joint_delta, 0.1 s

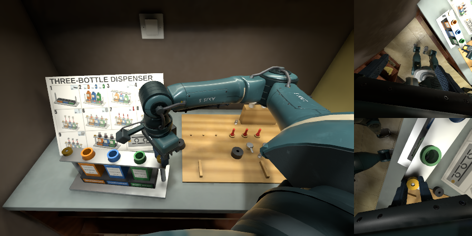R joints 73 51 -79 126 -100 95 162, 357 -176 139, 1 0 -100, 100 4 1, 25. L joints -10 141 49 89 -36 111 -142, 331 253 542, 0 0 -100, 0 -100 0, 110. Torso joints 460. Base. Head -35 41. Camera 98 -48 545, 61 -43 -66, -58 -82 0

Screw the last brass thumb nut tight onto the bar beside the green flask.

R500500500500500500499512 B500500500 E501500
